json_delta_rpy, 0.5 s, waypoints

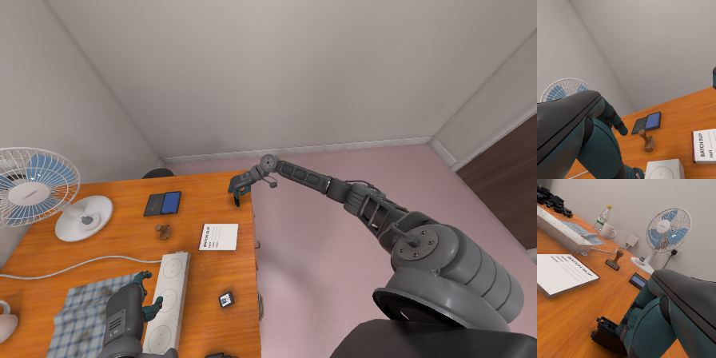R 574 -273 792, 16 32 -93, 54 76 35, 0, tips 21 44 80, 18 41 122, 6 44 74, -10 40 66. L 454 98 964, 36 -22 -91, -87 28 -41, 32, tips 15 -14 124, 15 -80 126, 6 -43 75, -10 -41 66. Base. Head -50 54. Camera 208 -56 1484, 37 -45 -81, -77 -64 0

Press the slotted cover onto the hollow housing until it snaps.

{"right": {"position": {"x": 6.2, "y": -0.3, "z": 2.7}, "rotation": {"roll": -1.3, "pitch": 1.1, "yaw": 0.0}, "thumb": {"thumb_x": 0.0, "thumb_y": 0.1, "thumb_z": -0.1}, "index": {"index_x": 0.3, "index_y": -1.0, "index_z": -0.4}, "middle": {"middle_x": 0.0, "middle_y": 0.1, "middle_z": -0.6}, "ring": {"ring_x": 0.0, "ring_y": 0.0, "ring_z": -0.1}}, "left": {"position": {"x": -2.2, "y": -0.1, "z": -0.9}, "rotation": {"roll": 0.0, "pitch": 0.1, "yaw": 0.0}, "grip": 0.32, "thumb": {"thumb_x": -0.2, "thumb_y": -0.1, "thumb_z": -0.1}, "index": {"index_x": -0.1, "index_y": -0.7, "index_z": -0.2}, "middle": {"middle_x": 0.0, "middle_y": 0.0, "middle_z": -0.8}, "ring": {"ring_x": 0.0, "ring_y": 0.0, "ring_z": 0.1}}, "base": {"forward": 0.2, "left": -0.1, "turn_left": 0.0}, "head": {"pan": 0.6, "tilt": 0.1}}
